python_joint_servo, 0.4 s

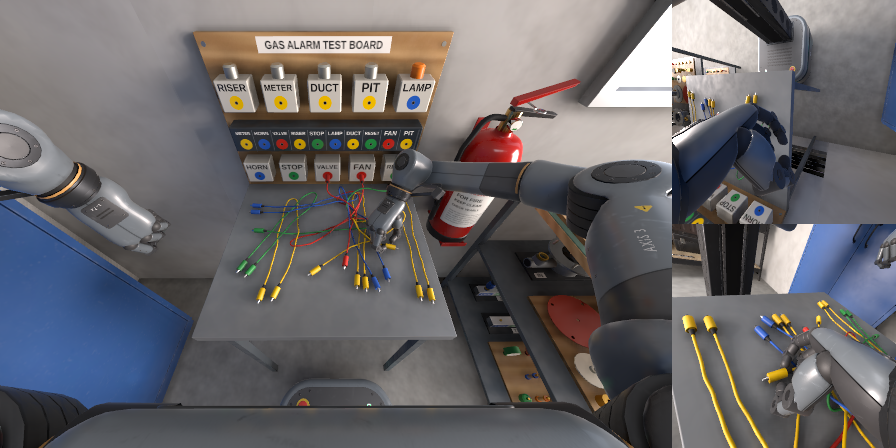R joints 78 52 -101 71 -42 80 80, 486 -141 764, -22 -16 -96, -55 84 -1, 12, tips 17 26 108, 25 64 109, 6 44 75, -13 40 66. L joints 89 126 -90 125 -69 70 57, 407 372 945, 62 31 -73, 44 63 64, 6, tips 17 -30 107, 25 -62 109, 6 -44 75, -13 -40 67. Torso joints 531. Base. Head 0 50. Camera 127 0 1282, 65 0 -76, 0 -100 0
right.servo_j([1.365, 0.909, -1.760, 1.236, -0.726, 1.402, 1.400])
right.gripper.move(0.012)
right.move_thumb(0.017, 0.026, 0.108)
right.move_index(0.025, 0.064, 0.109)
right.move_middle(0.006, 0.044, 0.075)
right.move_ring(-0.013, 0.040, 0.066)
left.servo_j([1.556, 2.203, -1.574, 2.186, -1.213, 1.214, 1.000])
left.gripper.move(0.006)
left.move_thumb(0.017, -0.030, 0.107)
left.move_index(0.025, -0.062, 0.109)
left.move_middle(0.006, -0.044, 0.075)
left.move_ring(-0.013, -0.040, 0.067)
torso.move(0.531)
base.move(0.000, 0.000, 0.000)
head.move(-0.001, 0.869)

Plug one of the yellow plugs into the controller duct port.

right.servo_j([1.391, 0.817, -1.771, 1.163, -0.776, 1.506, 1.267])
right.gripper.move(0.004)
right.move_thumb(0.018, 0.032, 0.105)
right.move_index(0.024, 0.051, 0.104)
right.move_middle(0.006, 0.044, 0.072)
right.move_ring(-0.013, 0.040, 0.063)
left.servo_j([1.556, 2.202, -1.573, 2.187, -1.213, 1.215, 1.001])
left.move_thumb(0.018, -0.029, 0.107)
left.move_middle(0.006, -0.044, 0.074)
left.move_ring(-0.013, -0.040, 0.066)
